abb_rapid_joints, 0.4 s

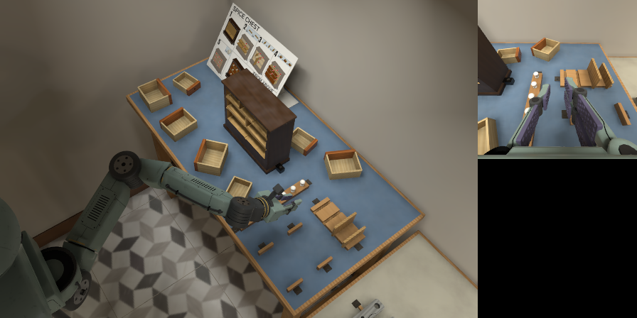R joints -36 103 88 100 -51 -69 105, 917 -134 144, 82 0 -57, 0 -100 0, 25. Torso joints 597. Base. Camera 386 -595 1339, 34 47 -82, 81 -58 0
MoveAbsJ [-35.9,102.8,87.6,100.4,-50.7,-69.5,105.0], vmax, fine, tool0;
g_MoveTo 25.2;
Set_torso [597.1];
Set_base [0.0,0.0,0.0];

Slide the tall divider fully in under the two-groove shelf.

MoveAbsJ [-19.8,100.0,92.7,88.7,-46.3,-70.9,100.6], vmax, fine, tool0;
Set_torso [597.9];
Set_base [0.1,0.0,0.0];
